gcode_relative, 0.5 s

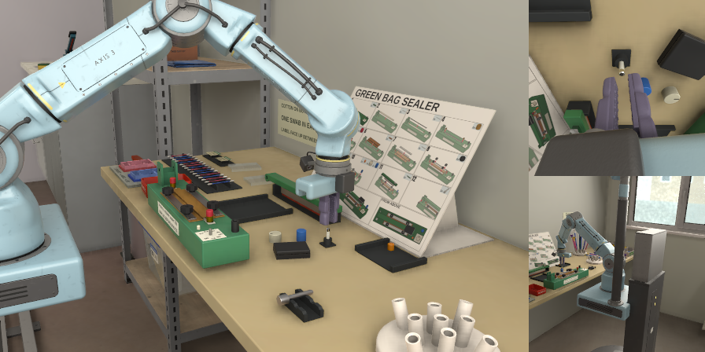R 632 -185 59, 0 0 -100, -98 -22 0, 12. Base. Camera 79 -977 417, 44 85 -28, 89 -46 0

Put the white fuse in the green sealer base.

G91 G1 X-0.7 Y0.3 Z-17.2
